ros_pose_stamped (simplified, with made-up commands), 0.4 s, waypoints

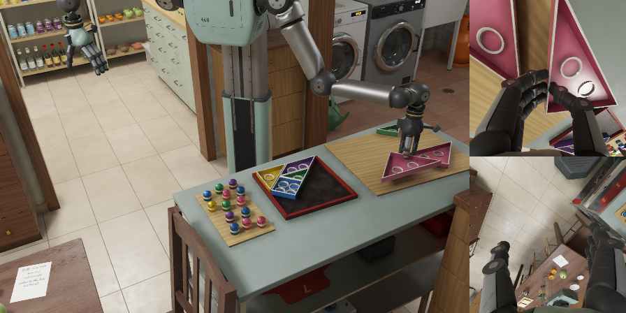R 490 -376 1254, 0 0 -100, 0 100 0, 126, tips 0 -75 145, 23 74 147, 0 74 147, -23 74 147. L 146 753 891, 17 -1 -98, 98 -4 17, 0, tips 0 8 145, 23 -7 146, 0 -7 146, -23 -7 146. Base. Camera 1673 758 1817, -76 -36 -54, -39 92 -6
right_pose: {position: {x: 0.4900, y: -0.3757, z: 1.2535}, orientation: {x: 0.000, y: -1.000, z: 0.000, w: 0.001}}
right_gripper: {position: 0.1261}
right_thumb: {thumb_x: 0.0000, thumb_y: -0.0753, thumb_z: 0.1451}
right_index: {index_x: 0.0230, index_y: 0.0736, index_z: 0.1467}
right_middle: {middle_x: 0.0000, middle_y: 0.0736, middle_z: 0.1467}
right_ring: {ring_x: -0.0230, ring_y: 0.0736, ring_z: 0.1467}
left_pose: {position: {x: 0.1462, y: 0.7533, z: 0.8915}, orientation: {x: 0.717, y: 0.692, z: 0.059, w: 0.064}}
left_gripper: {position: 0.0000}
left_thumb: {thumb_x: 0.0000, thumb_y: 0.0081, thumb_z: 0.1446}
left_index: {index_x: 0.0230, index_y: -0.0070, index_z: 0.1461}
left_middle: {middle_x: 0.0000, middle_y: -0.0069, middle_z: 0.1459}
left_ring: {ring_x: -0.0230, ring_y: -0.0069, ring_z: 0.1463}
base: {forward: 0.0000, left: 0.0000, turn_left: 0.000}

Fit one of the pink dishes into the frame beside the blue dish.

right_pose: {position: {x: 0.4902, y: -0.3766, z: 1.2532}, orientation: {x: 0.000, y: -1.000, z: 0.000, w: 0.001}}
left_pose: {position: {x: 0.2359, y: 0.6489, z: 0.9077}, orientation: {x: 0.714, y: 0.694, z: 0.063, w: 0.065}}
left_thumb: {thumb_x: 0.0000, thumb_y: -0.0207, thumb_z: 0.1261}
left_index: {index_x: 0.0230, index_y: 0.0077, index_z: 0.1388}
left_middle: {middle_x: 0.0000, middle_y: 0.0076, middle_z: 0.1394}
left_ring: {ring_x: -0.0230, ring_y: 0.0086, ring_z: 0.1388}
base: {forward: 0.0000, left: -0.0001, turn_left: 0.000}
